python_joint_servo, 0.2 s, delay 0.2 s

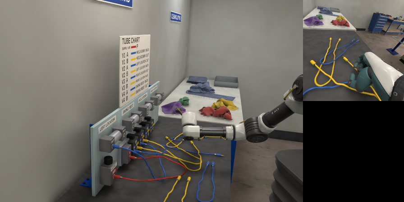R joints 9 41 74 -4 -101 142, 325 -668 915, 20 -40 -90, -84 -53 5, 10, tips 17 29 107, 17 65 108, 6 44 75, -10 41 65, -22 39 60. Torso joints 425. Base. Camera 654 708 1510, -8 -96 -26, -100 7 3
arm.servo_j([0.163, 0.722, 1.284, -0.074, -1.757, 2.483])
arm.gripper.move(0.010)
arm.move_thumb(0.017, 0.029, 0.107)
arm.move_index(0.017, 0.065, 0.108)
arm.move_middle(0.006, 0.044, 0.075)
arm.move_ring(-0.010, 0.041, 0.065)
arm.move_little(-0.022, 0.039, 0.060)
torso.move(0.425)
base.move(0.000, 0.000, 0.000)

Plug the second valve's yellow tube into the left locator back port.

arm.servo_j([-0.015, 0.907, 1.222, 0.198, -1.595, 2.610])
arm.move_ring(-0.010, 0.041, 0.066)
arm.move_little(-0.021, 0.039, 0.060)
